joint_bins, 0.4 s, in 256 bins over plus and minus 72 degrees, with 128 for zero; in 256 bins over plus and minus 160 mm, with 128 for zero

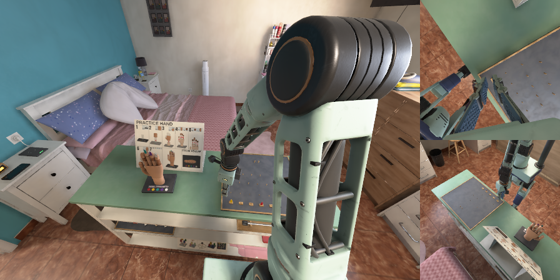R joints -11 20 5 131 -4 29 -55, 370 97 929, 0 0 -100, 96 -28 0, 16. Torso joints 397. Base. Camera 5 141 1543, 76 6 -65, 8 -100 0

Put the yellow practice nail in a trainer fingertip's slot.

138 134 131 132 121 119 103 29 128 128 128 128
